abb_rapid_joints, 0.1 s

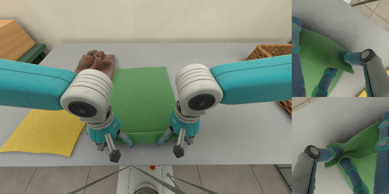R joints 43 27 -85 103 50 -84 66, 252 -115 35, -11 -10 -99, 92 38 -14, 3, tips 0 -10 121, 80 0 120, 0 6 118, -75 0 122. L joints 43 28 -87 105 50 -83 76, 237 119 34, -12 9 -99, -96 24 14, 1, tips 0 9 121, 75 0 122, 0 -6 119, -75 0 122. Torso joints 591. Base. Head 0 54. Camera 149 0 395, 58 0 -81, 0 -100 0
T_ROB_R: MoveAbsJ [43.3,26.9,-85.4,103.0,50.4,-84.4,65.6], vmax, fine, tool0;
T_ROB_R: g_MoveTo 2.6;
T_ROB_R: Set_thumb [0.0,-10.3,120.8];
T_ROB_R: Set_index [80.4,0.0,120.3];
T_ROB_R: Set_middle [0.0,5.7,118.2];
T_ROB_R: Set_ring [-75.3,0.0,121.7];
T_ROB_L: MoveAbsJ [43.0,28.1,-87.2,105.5,50.2,-83.3,75.7], vmax, fine, tool0;
T_ROB_L: g_MoveTo 1.4;
T_ROB_L: Set_thumb [0.0,8.8,120.5];
T_ROB_L: Set_index [75.2,0.0,122.3];
T_ROB_L: Set_middle [0.0,-6.1,118.6];
T_ROB_L: Set_ring [-75.2,0.0,121.8];
Set_torso [591.1];
Set_base [0.0,0.0,0.0];
Set_head [-0.1,54.4];

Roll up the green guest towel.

T_ROB_R: MoveAbsJ [44.7,24.5,-83.1,96.1,58.9,-86.7,61.0], vmax, fine, tool0;
T_ROB_R: g_MoveTo 0.0;
T_ROB_R: Set_thumb [0.0,9.1,107.4];
T_ROB_R: Set_index [84.3,0.0,117.3];
T_ROB_R: Set_middle [0.0,-17.2,100.3];
T_ROB_R: Set_ring [-75.4,0.0,121.7];
T_ROB_L: MoveAbsJ [44.3,26.3,-84.6,99.2,59.3,-85.0,70.9], vmax, fine, tool0;
T_ROB_L: g_MoveTo 0.0;
T_ROB_L: Set_thumb [0.0,-8.8,107.8];
T_ROB_L: Set_index [75.4,0.0,121.7];
T_ROB_L: Set_middle [0.0,17.4,99.6];
T_ROB_L: Set_ring [-75.5,0.0,121.6];
